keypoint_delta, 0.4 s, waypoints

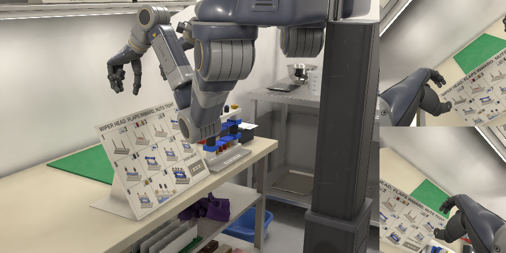R -51 262 1499, 0 100 0, -83 0 55, 45, tips 15 16 124, 24 77 126, 7 77 126, -10 40 66, -21 39 60. L -182 262 1297, 0 100 1, 83 1 -55, 45, tips 15 -17 125, 24 -77 125, 6 -76 125, -10 -40 66, -21 -39 59. Base. Camera 1509, 0 28 96, 100 0 0

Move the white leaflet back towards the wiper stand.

R497502502497499502505500496t500500500m500500500l500500500 L497501503505500495498501500t500500500i500500500m500500500r500500500l500500500 B500500500
